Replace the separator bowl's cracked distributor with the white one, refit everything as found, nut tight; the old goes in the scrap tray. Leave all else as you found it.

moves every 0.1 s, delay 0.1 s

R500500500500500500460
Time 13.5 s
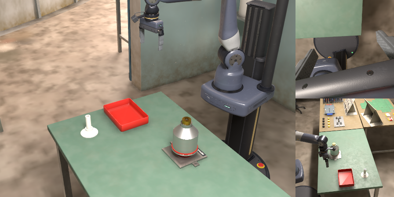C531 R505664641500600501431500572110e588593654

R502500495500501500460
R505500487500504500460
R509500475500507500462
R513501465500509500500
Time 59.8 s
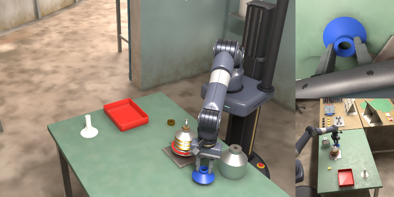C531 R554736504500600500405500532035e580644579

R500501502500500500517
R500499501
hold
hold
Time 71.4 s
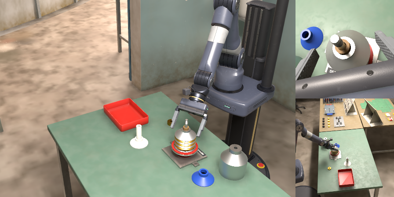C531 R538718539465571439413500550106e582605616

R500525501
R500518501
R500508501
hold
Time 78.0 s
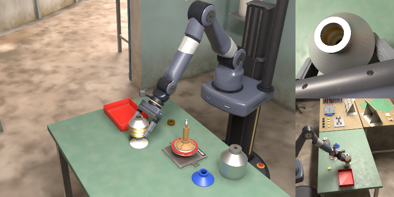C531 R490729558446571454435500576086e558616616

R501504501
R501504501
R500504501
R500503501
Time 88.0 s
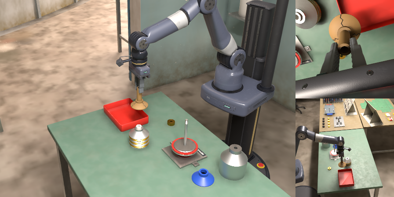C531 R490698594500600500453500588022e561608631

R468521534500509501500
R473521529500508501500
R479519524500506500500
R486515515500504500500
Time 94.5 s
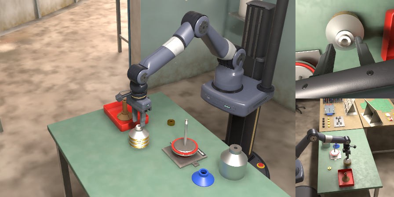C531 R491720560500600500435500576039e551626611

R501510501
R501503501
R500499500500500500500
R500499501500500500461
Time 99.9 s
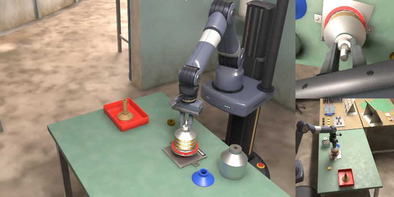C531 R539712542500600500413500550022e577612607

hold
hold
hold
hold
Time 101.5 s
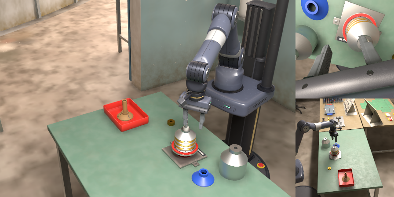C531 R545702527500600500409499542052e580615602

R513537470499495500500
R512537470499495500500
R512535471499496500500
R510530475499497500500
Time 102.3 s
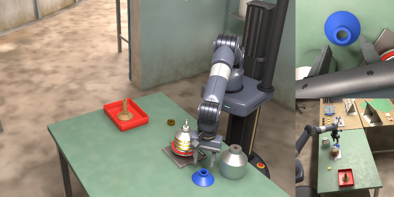C531 R554728505500600500405500533052e580639581

hold
hold
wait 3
R499498501
hold
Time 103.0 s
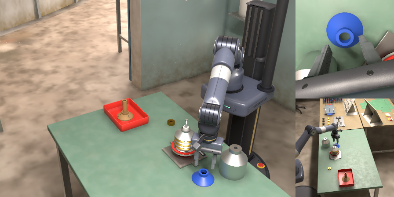C531 R555729504500600500405500532052e580641580

hold
hold
R500504502
R500511502
R500516501
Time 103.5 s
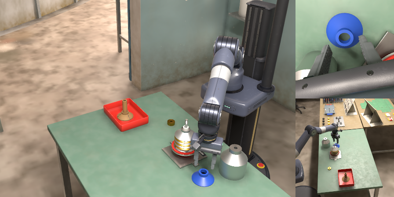C531 R554729504500600500405500532052e580641580

R500517501
R500515501
R500511501
R500506502
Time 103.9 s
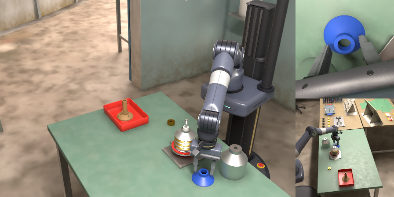C531 R554737504500600500405500532052e580644578

hold
hold
R500498500499500500479
hold
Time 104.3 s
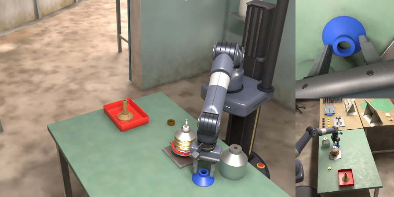C531 R554739505500600500405500532052e579645578

hold
hold
hold
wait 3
R500490502
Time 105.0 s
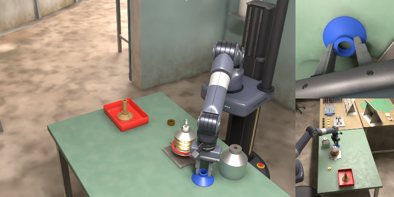C531 R554738504500600500405500532035e579645578

R500479502
R499467504
R497458508501501500500
R495452513500502500500
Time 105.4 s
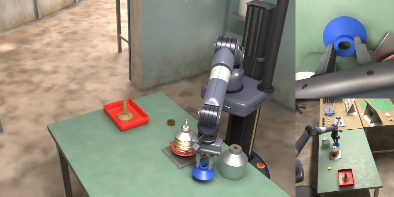C531 R554728505500600500405500532035e580640580

R494451518500502500500
R492452523500503499500
R489454527501504499500
R487457532501504500500
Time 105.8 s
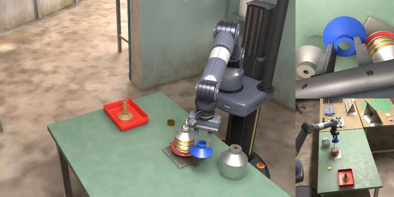C531 R551707513500600499407500536035e580628589

R486461536500505500500
R485467540500506500500
R484473541500506500500
R484484539500506500500
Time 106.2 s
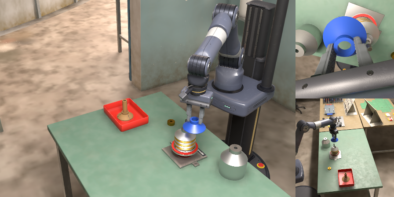C531 R545692529500600500410500543035e580614602

R486497535501506500500
R491514523501504500500
R495527512
R498535505
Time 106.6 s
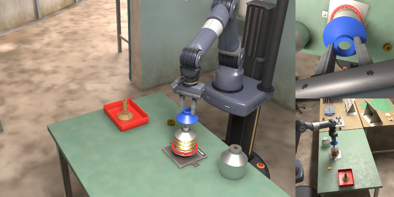C531 R539693541500600500413500550035e580608611

R500536502
R501531501
R500521501
R500510501
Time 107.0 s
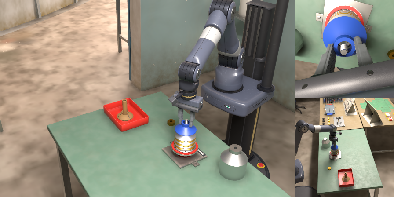C531 R539708542500600500413500549035e578611608

R500503501
hold
R500502501500501500500
hold
hold
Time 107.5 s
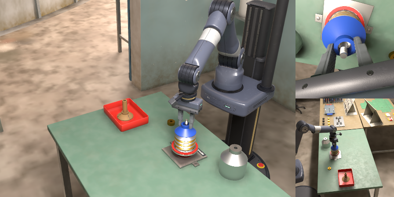C531 R539709542500600500413500550035e577612607

R500499501
R500498501
hold
R500499502
R500501502
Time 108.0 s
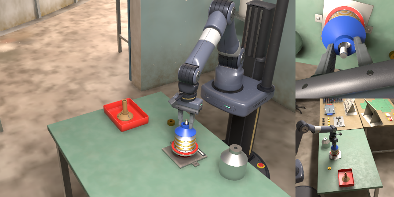C531 R539709542500600500413500550035e577612607

R500502502
hold
R500503502
hold
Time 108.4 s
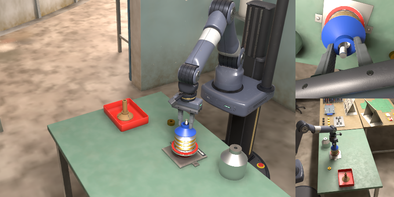C531 R539709542500600500413501550035e577612608

hold
R500502501
R500501500
hold
R501501500
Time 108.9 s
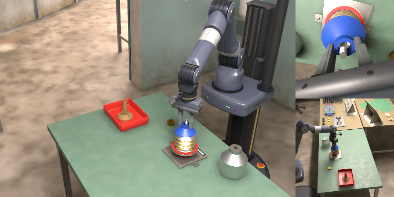C531 R539709542501600500413501550035e577612607

R501501501
R501501502
R501499503
R500498503
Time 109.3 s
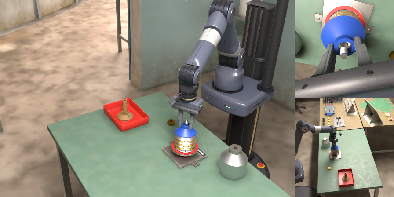C531 R539710542500600500413500550035e577612607

R499499502
R498499502
R498499501
R498499500
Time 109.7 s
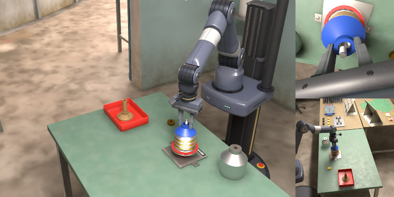C531 R539709542501600500413501550035e577612608

hold
R499499500
R500500500
R500501501
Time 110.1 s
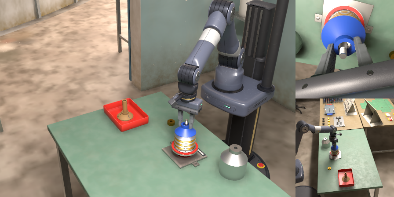C531 R539709542501600500413501550035e577612607

hold
hold
R500499502
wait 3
R500503501
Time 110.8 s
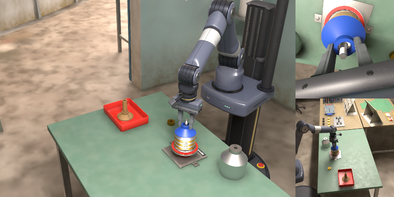C531 R539710542500600500413500550035e577612607

R500506501
R500505501
R500502502500500501517
hold
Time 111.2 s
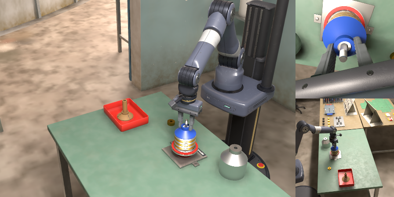C531 R539711542500600500414500550035e577612607

hold
hold
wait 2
R500490500
R501481500500500500509
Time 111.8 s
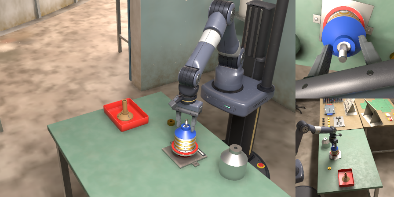C531 R539712542500600500413500550052e577612607

R505473498500499500500
R512469495500497499500
R523471488500494500500
R533479482500492500500
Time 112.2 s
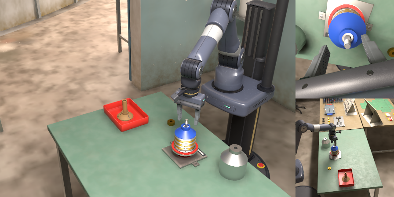C531 R542701540500600500412500548061e580610609

R540489477500490500500
R542498476500489500500
R543504476500489500500
R543508475500490499500
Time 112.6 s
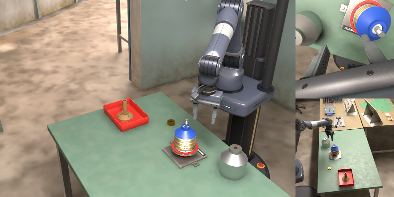C531 R558696531499600500407499536061e587610606

R542512476499490499500
R539515478499491500500
R534516481500492500500
R527515485500494500500
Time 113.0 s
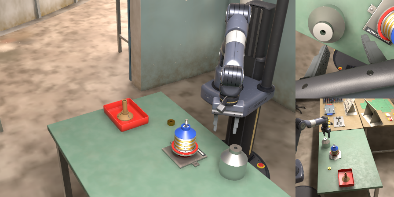C531 R576701520500600500402500521061e593614598

R517512491499497499500
R510509495499498499500
R504505498
hold
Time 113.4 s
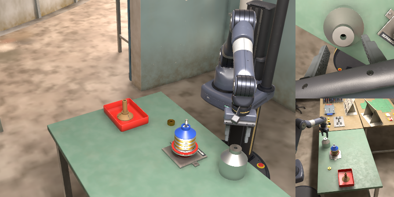C531 R584707515500600500401500515061e596618594

hold
R500505502
R500511502
R500517501
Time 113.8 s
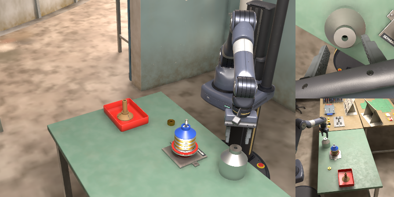C531 R585708515500600500401500515061e596618593

R499518501
R499516501
R500512501
R500506501
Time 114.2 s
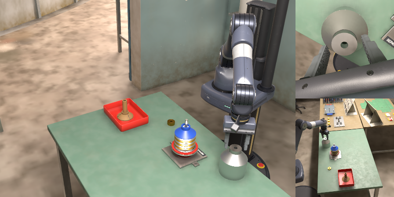C531 R585716515500600500401500515061e596621591

R500501501
hold
R500499502500500500460
R500499501500500500460
R500499501500500500460
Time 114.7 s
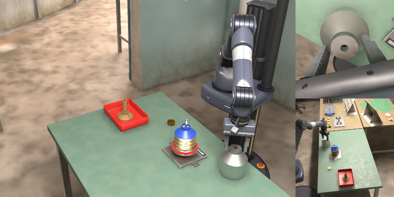C531 R585718515500600500401500515061e596621590

R500499501500500500460
R500499501500500500460
R500499501500500500490
R500499501500500500490
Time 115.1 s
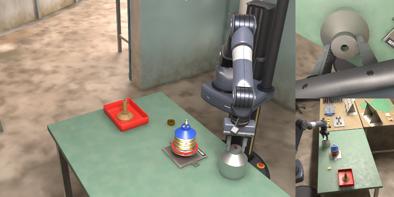C531 R585718515500600500401500515044e596621590

R500499501500500500490
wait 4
R499490502
R497479503
R492467506499502500500
R486460510499503500500
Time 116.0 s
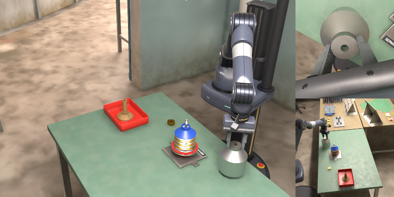C531 R584712515500600500401500515044e596620592

R479455513500505500500
R475455516500506500500
R472456518500506500500
R470458519500507500500
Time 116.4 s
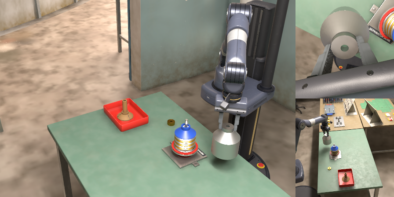C531 R574694521500600500403500523044e593613600

R468460520500508501500
R467462521500508501500
R466464521500508500500
R464466522500508500500
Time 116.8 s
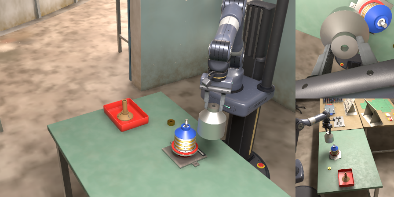C531 R560677529500600500406500534044e589608608

R463472523500509500500
R464480523500509500500
R469494520500508500500
R477508515500506500500
